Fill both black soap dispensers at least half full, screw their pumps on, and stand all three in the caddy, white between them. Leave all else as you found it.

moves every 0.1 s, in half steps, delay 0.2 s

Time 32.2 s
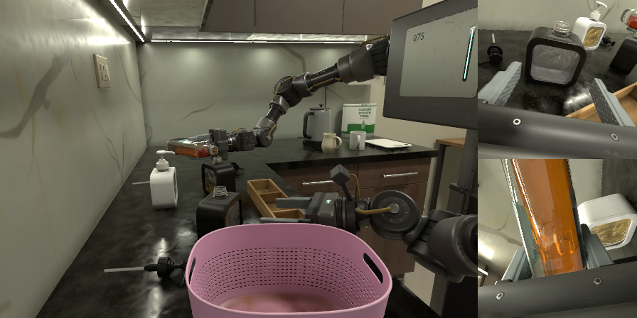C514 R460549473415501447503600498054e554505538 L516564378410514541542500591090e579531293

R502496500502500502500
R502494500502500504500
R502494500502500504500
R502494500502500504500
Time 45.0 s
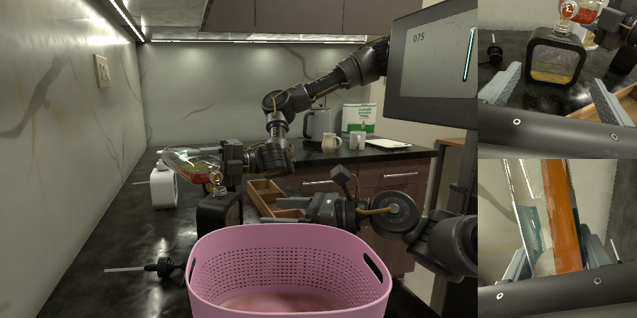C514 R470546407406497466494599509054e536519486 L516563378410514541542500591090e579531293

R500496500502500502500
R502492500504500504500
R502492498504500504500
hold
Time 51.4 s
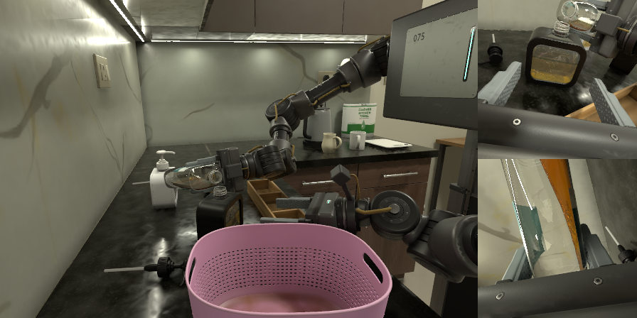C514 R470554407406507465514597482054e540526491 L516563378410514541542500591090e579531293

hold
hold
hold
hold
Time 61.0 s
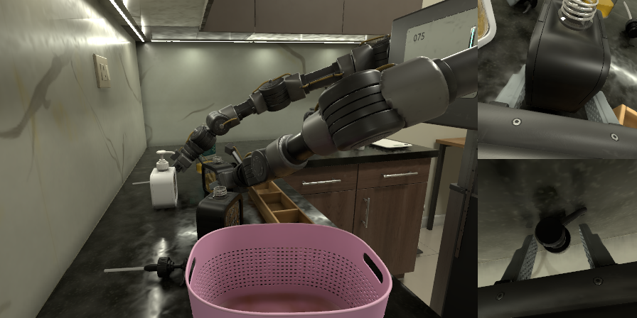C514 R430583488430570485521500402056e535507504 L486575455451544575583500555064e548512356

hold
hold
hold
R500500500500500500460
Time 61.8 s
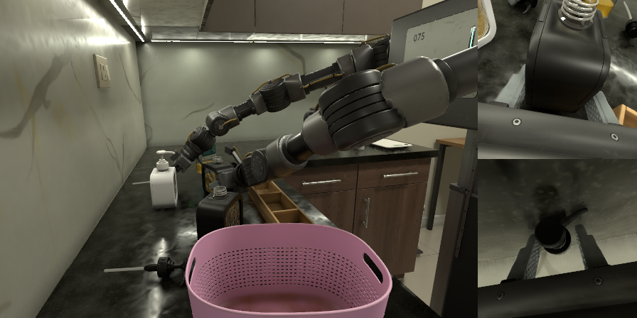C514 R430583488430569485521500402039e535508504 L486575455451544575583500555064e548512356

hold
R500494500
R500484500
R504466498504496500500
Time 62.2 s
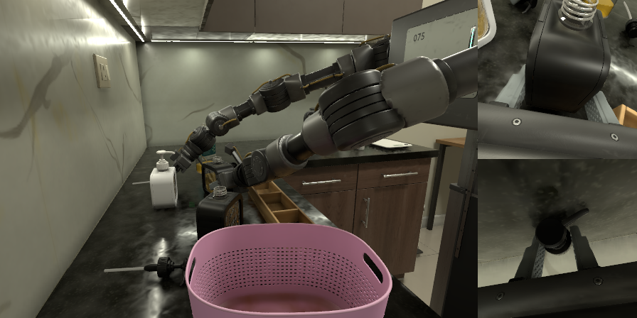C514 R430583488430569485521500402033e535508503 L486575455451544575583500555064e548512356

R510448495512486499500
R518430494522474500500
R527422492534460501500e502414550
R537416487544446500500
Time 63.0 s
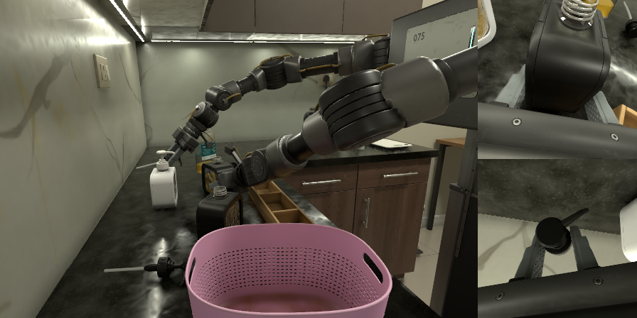C514 R437561485435574482554529421033e536485517 L486575455451544575583500555064e548512356

R550412479561424509500e517412515
R550416475557424513500e522434522
R548418472556422519500e527444528
R547422470552420523500e531456535
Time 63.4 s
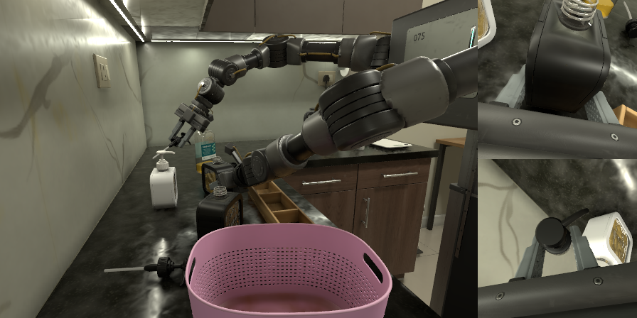C514 R447544481441579484580554474033e539466521 L486575455451544575583500555064e548512357

R549422466551420528500e533456535
R549430466549420528500
R549438462549420530500
R551454463549420530500e529482532
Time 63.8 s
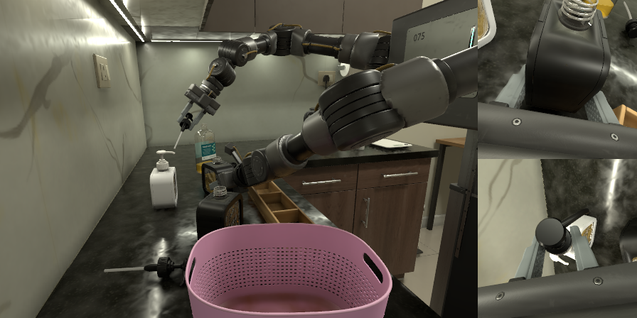C514 R457528476438576480567564537033e545456527 L486575455451544575583500555064e548512356

R553470463549420528500
R553488465548420526500
R553504465551420528500
R553518465551422528500e507510513
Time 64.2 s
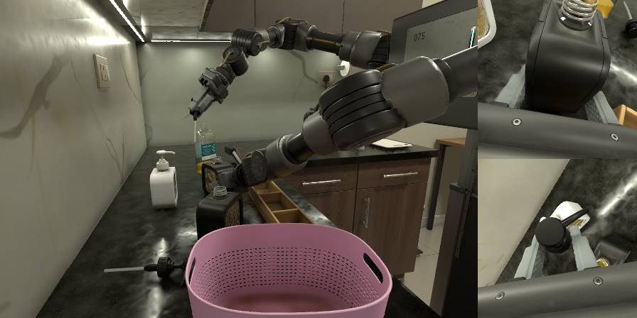C514 R467519468437572471521552583033e550451533 L486575455451544575583500555064e548512356

R553522467551422528500
R546522472544434522500
R536518479534448517500
R523510486521468510500
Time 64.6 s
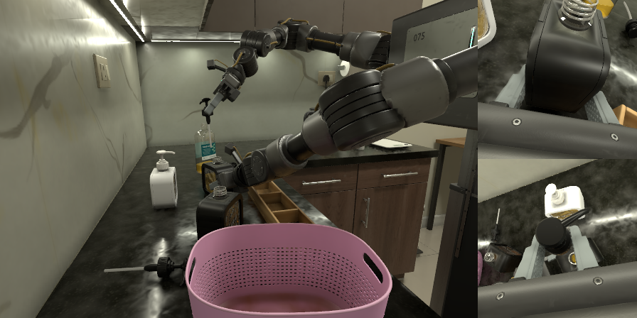C514 R477521462441572463466519592033e552451535 L486575455451544575583500555064e548512356

R509504493
hold
R500500500500500500500
hold
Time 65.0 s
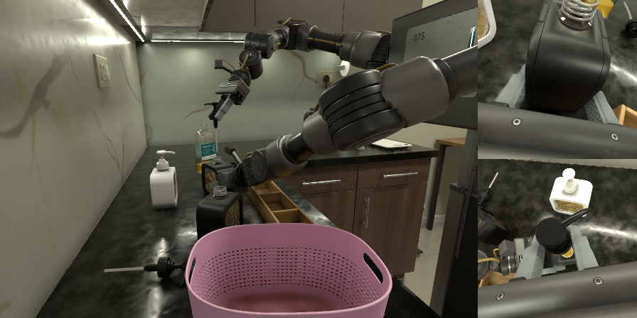C514 R482523459445574461443500582033e552451535 L486575455451544575583500555064e548512356

R500500500
R500506500
R500516498500498500500
R500530498
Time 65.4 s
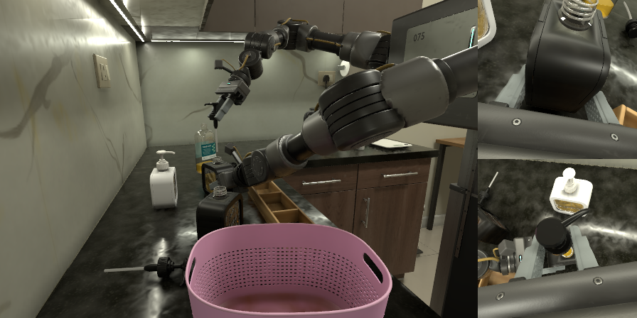C514 R482523459445574461443500582033e552451535 L486575455451544575583500555064e548512356

R500544500
R500560500502500500500
R500572500504500498500e482550496
R500578498505500493500e477552488
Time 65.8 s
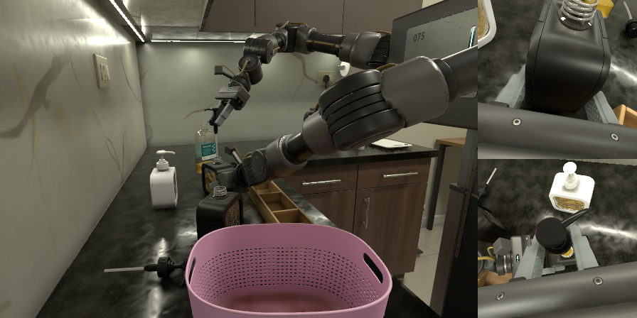C514 R482529458445574461442500582033e551454535 L486575455451544575583500555064e548512356

R498576498507500489500e474540478
R498566496511500485500
R498554496513500483500
R500538498511500485500
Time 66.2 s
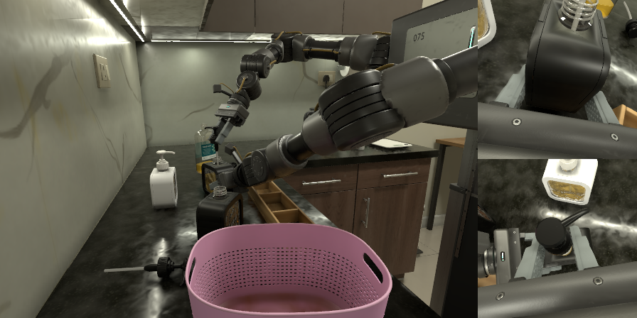C514 R482543458448577463442500582033e547463533 L486575455451544575583500555064e548512356

R500526500509500489500
R502518500
R500512500
R502506502
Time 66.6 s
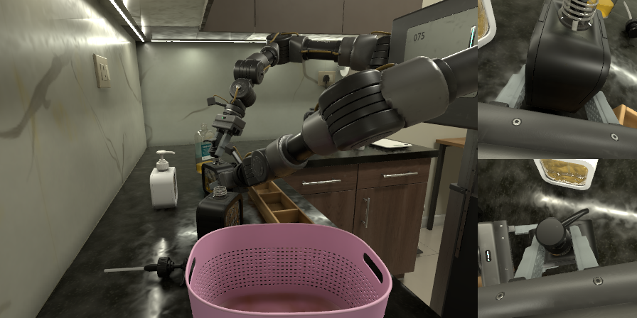C514 R481552458456584469442500582033e542465526 L486575455451544575583500555064e548512356

R502502502
R506502503
R506502503
R506502503498500500500
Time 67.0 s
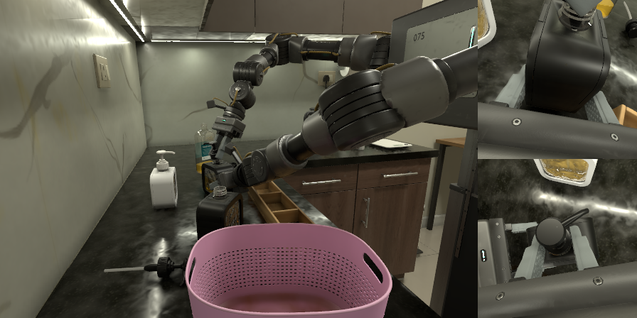C514 R482554458457585470442500582033e541465525 L486575455451544575583500555064e548512356

R504502504496500502500
R504502504495500507500
R504504502491500513500
R502504502489500517500
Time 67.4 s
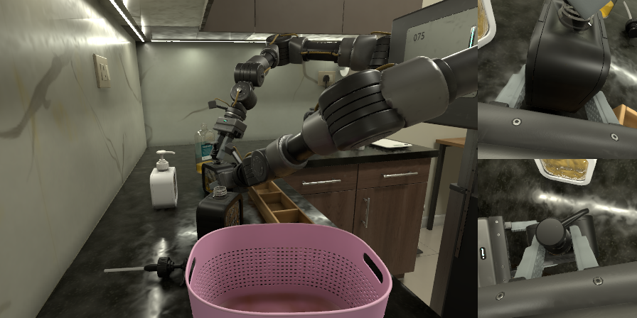C514 R482554459456584469442500582033e542466527 L486575455451544575584500555064e548512356

R500506500487502517500
R500506500491500513500
R498504498495500509500
R500504498496500504500
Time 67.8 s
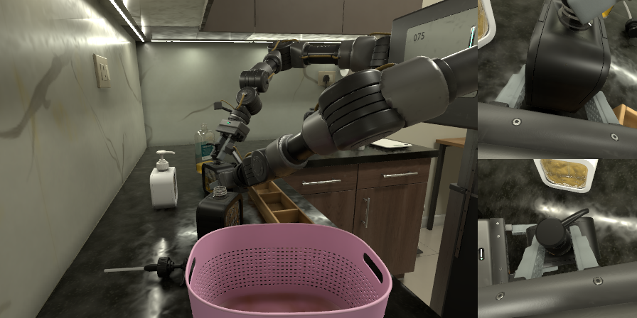C514 R482555459447577463442500582033e545471533 L486575455451544575584500555064e548512356

hold
hold
hold
hold
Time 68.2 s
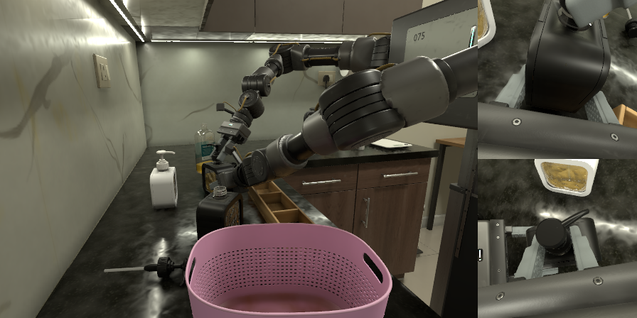C514 R482555459445574462443500582033e546473534 L486575456451544575584500555064e548512357

hold
hold
R500502498498500502540
R500502498498500502540
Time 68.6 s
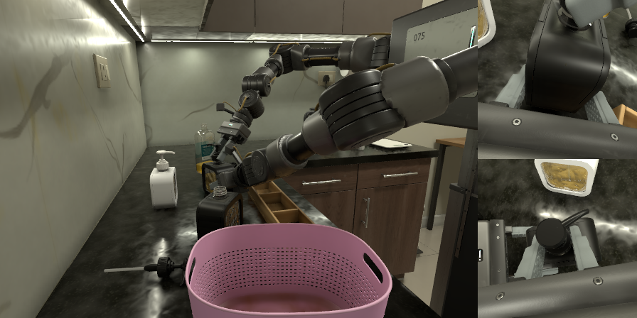C514 R482555459445574462443500582033e546473534 L486575456451544575583500555064e548512356

R500502498500500500540
R498502498500500500540
R498498500500500500540
R500498500498500500539
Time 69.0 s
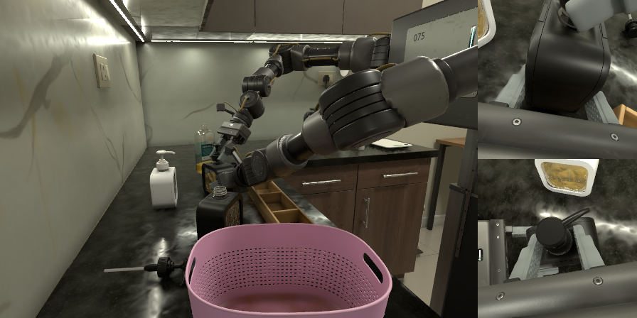C514 R482556459445574461443500582049e546473534 L486575456451544575583500555064e548512356

hold
hold
hold
R500500498506492499500
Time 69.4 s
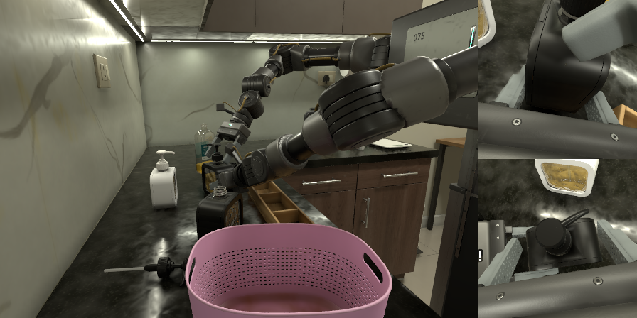C514 R482555459445574461443500582102e547474535 L486575455451544575584500555064e548512356

R502502498514480497500
R502502496525460492500
R504504496535442487500e477472462
R506504497543430484500
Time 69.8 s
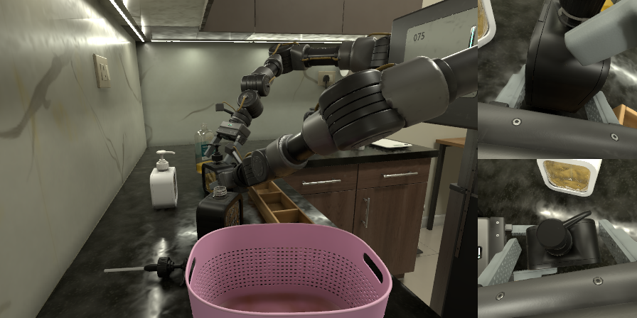C514 R482555459448576461438498578102e546472534 L486575455451544575584500555064e548512356

R506504499547426484500
R504502502549424484500e455458402
R502500502551422483500e456468391
R502500504549424484500e460482387
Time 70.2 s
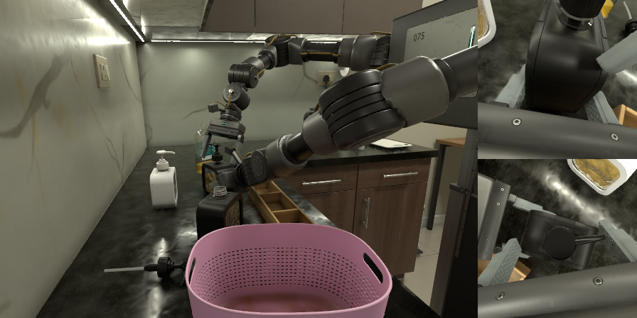C514 R483556458472589465410488542102e540466523 L486575456451544575583500555064e548512356

R502500504547428486500e464494385
R502500504537444489500
R500498502527460492500
R500500504516478495500e492500459
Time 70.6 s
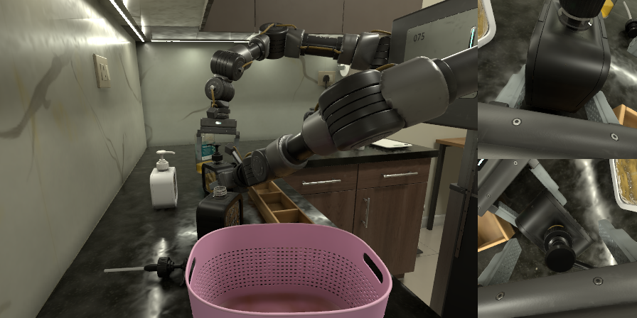C514 R484556459495599488401493489102e532461502 L486575456451544575583500555064e548512356

hold
hold
hold
hold
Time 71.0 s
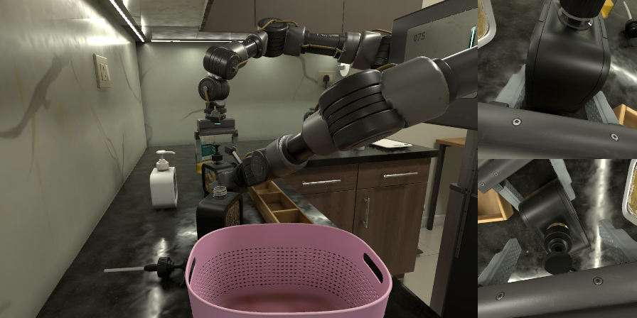C514 R484556459500600500405500470102e530461493 L486575455451544575583500555064e548512356

hold
hold
hold
R500502500
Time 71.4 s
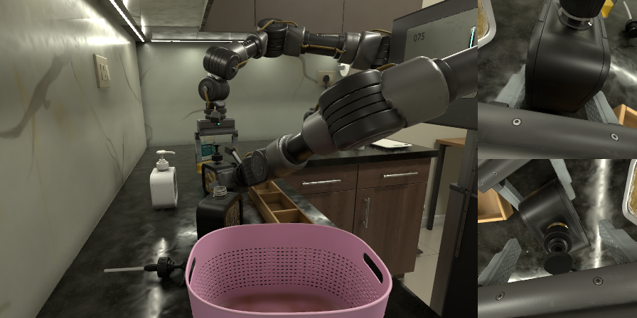C514 R484556459500600500405500470102e530461493 L486575455451544575583500555064e548512356

hold
hold
hold
R500500500500500500460
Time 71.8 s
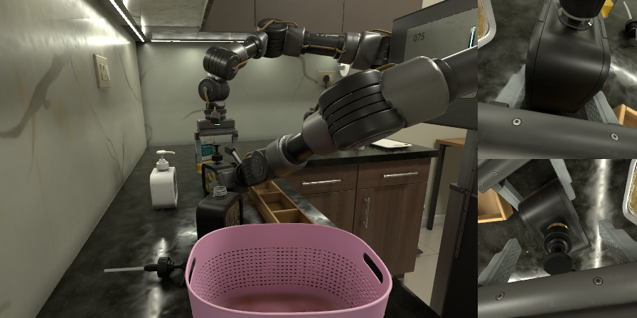C514 R484557459500600500405500470102e530461492 L486575455451544575583500555064e548512356

R500500500500500500460
R500500500500500500460
R500498498500500500460
R500498498500500500460
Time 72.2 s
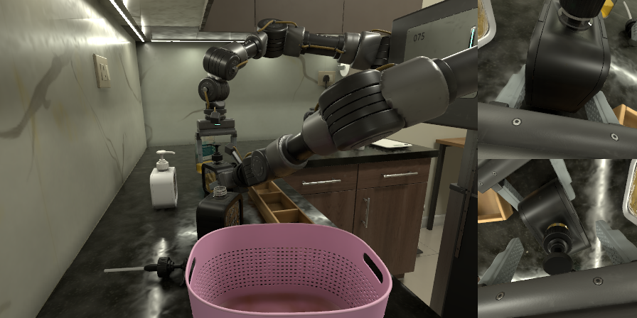C514 R484557459500600500405500470088e530461492 L486575455451544575583500555064e548512356

R500500500500500500460
R500500500500500500460
R502500500500500500465
hold
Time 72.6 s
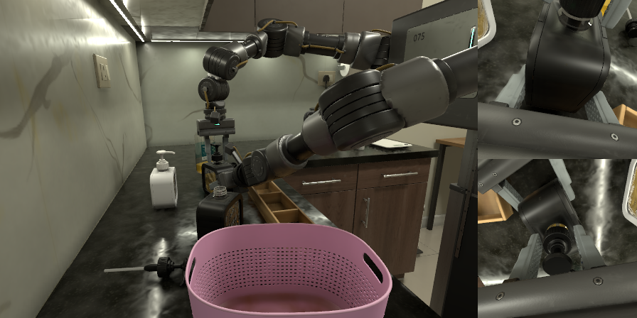C514 R484557459500600500405500470035e530461492 L486575455451544575583500555064e548512356

hold
R500502500
R500504500
R500506500500516500500
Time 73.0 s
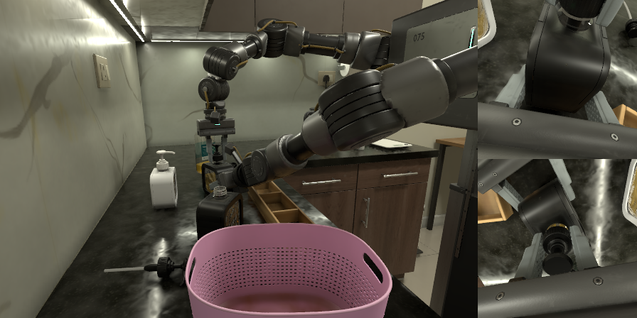C514 R484557459500600500405500470033e530461492 L486575455451544575583500555064e548512356

R500506500500556500500
R500506500500592500500
R502506500500610500500
R502506500500614500500
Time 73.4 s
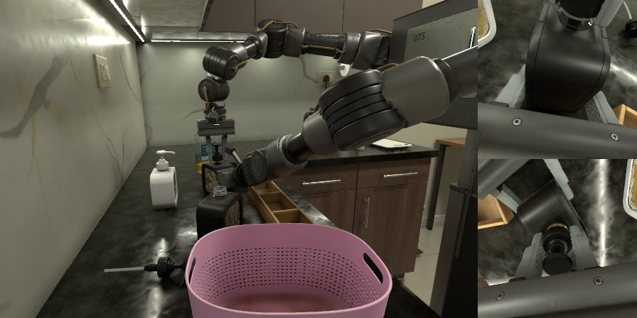C514 R484557459500600500401500484033e530462493 L486575455451544575583500555064e548512356

R502506500500616500500
R502506502500616500500e498518504
R502506500500616500500
R504506500500616500500e500502502
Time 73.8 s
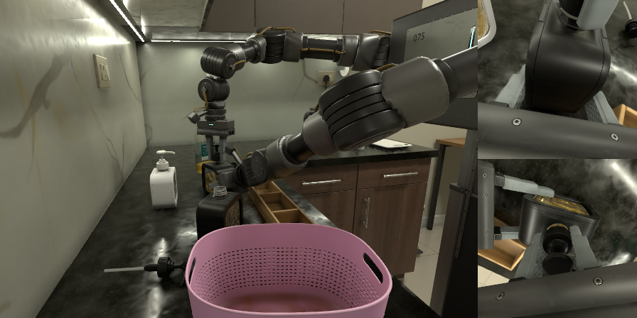C514 R483557459500600500417500556033e529467494 L486575455451544575583500555064e548512356

R504506500500616500500
R504506500500616498500e500498498
R504504500500616498500
R504504498500614498500e500500498
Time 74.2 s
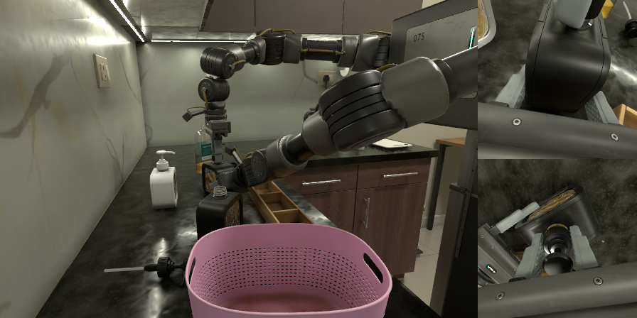C514 R483557459499600500480500598033e529468495 L486575455451543575584500555064e548513356

R504504498500616498500e500498498
R504504498500616500500
R504504498500614500500e500500500
R504504498500614498500
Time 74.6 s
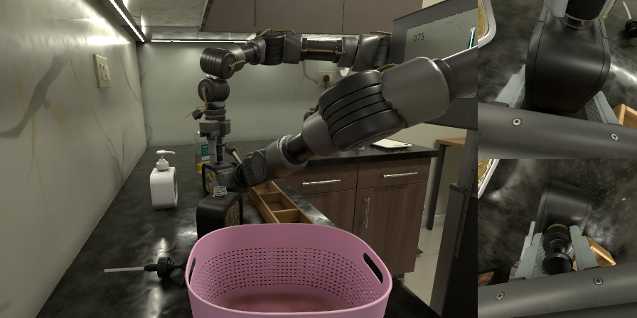C514 R483557460500600500555500584033e529468495 L486575455451544575584500555064e548512356

R502504496498614498500e500498496
R502504496498614500500e500500500
R502502496500616500500e500496496
R502502496500616500500
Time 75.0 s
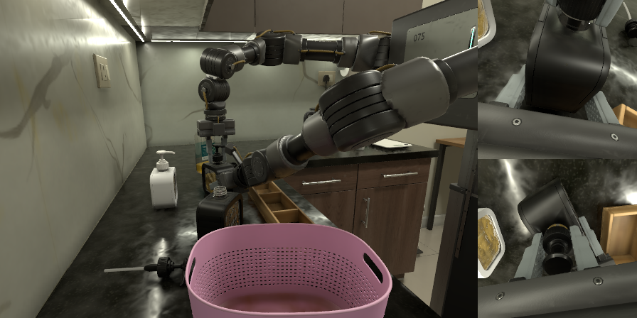C514 R484557460500600500598500522033e529469495 L486575455451544575584500555064e548512356

R500502496500616500500e500502500
R500502498498614500500e500498498
R500502498498616500500e500496498
R500502496500614500500e500500498
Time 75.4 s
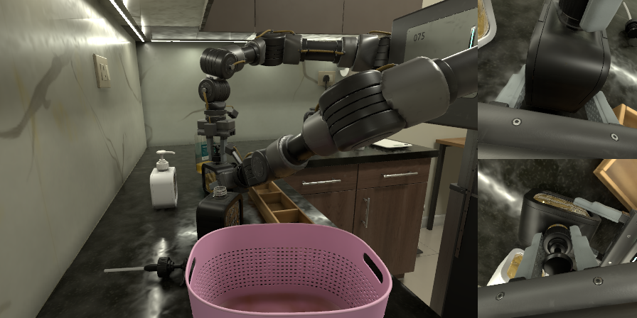C514 R484557460500600501585500447033e529469495 L486575455451544575583499555064e548512356

R500502496500614500500e500502500
R500500498500608500500 L500500500
R500500498500592500500
R500500498500568500500
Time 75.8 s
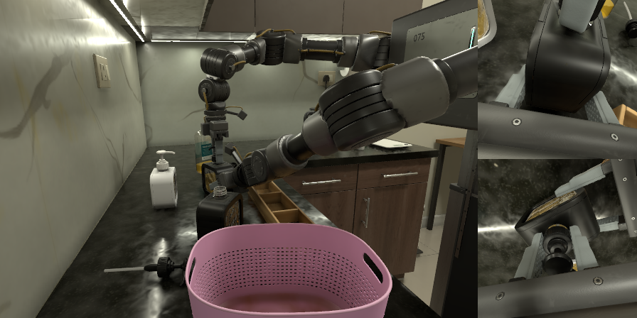C514 R484557460500600500523500403033e529468495 L486575455450544575583499555064e548512356

R500500500500536500500
R500500500
hold
R500500500500500500500
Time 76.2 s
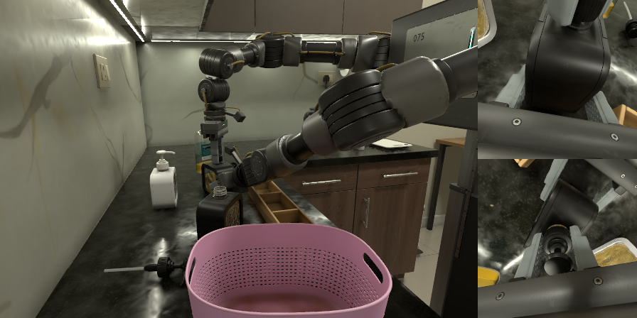C514 R484557459500600500475500403033e529471495 L486575455451544575583499555064e548512356

hold
hold
R500500500500500500540
R500500500500500500540
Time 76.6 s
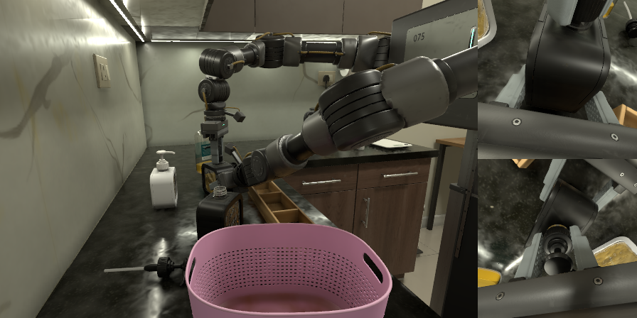C514 R484557459500600500475500403033e529471495 L486575455451544575583500555064e548512356

R500500500500500500540
R500500500500500500540
R500500500500500500540
R500500500500500500532
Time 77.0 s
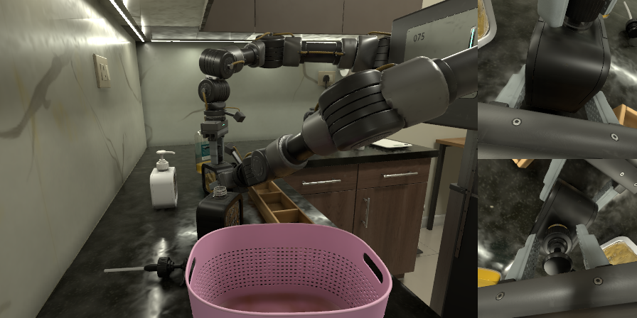C514 R484557459500600500475500403049e529471495 L486575455451544575583500555064e548512356

hold
hold
R500500498500478500500
R500500498500438500500
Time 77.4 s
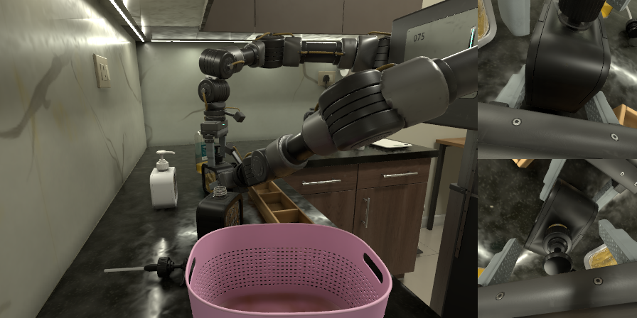C514 R484557459500600500475500403102e529471495 L486575455451544575583500555064e548512356

R500498500500406500500e501476494
R502498502500392500500
R500498500500388500500
R500500500500390500500
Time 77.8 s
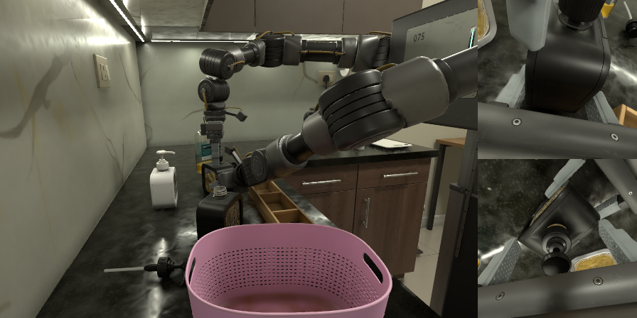C514 R484558459500600500509500400102e529469495 L486575455451544575583500555064e548512356

R500500500500390500500e501476488
R502500500500390500500
R500500500500390500500e502486496
R500500500500390500500
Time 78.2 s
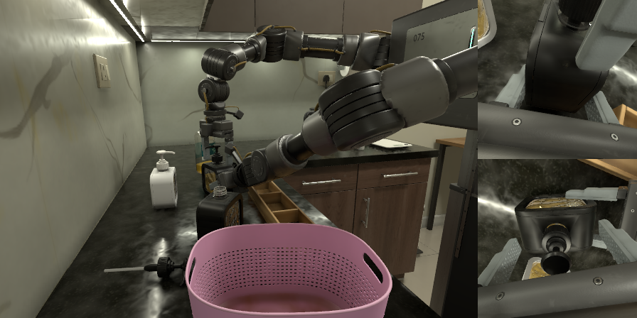C514 R484557459500600500575500434102e530465493 L486575455451544575583500555064e548512356

R500500500500390500500e500500500
R500498500500392500500e500504502
R500500500500392500500
R500500500500390500500e500500500
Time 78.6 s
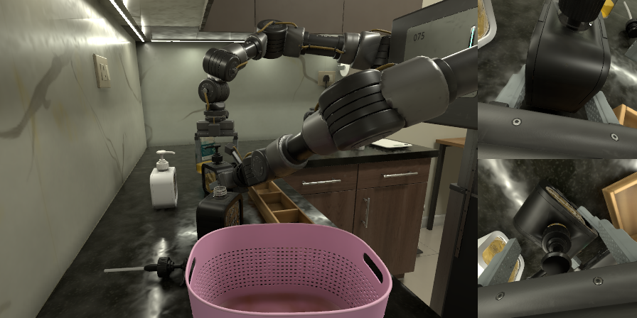C514 R484557459500600500600500504102e530462492 L486575455451544575583500555064e548512356

R500500500500388500500e500500502
R500498500500390500500e500500502
R500500500500390500500e500502502
R500500500500390500500
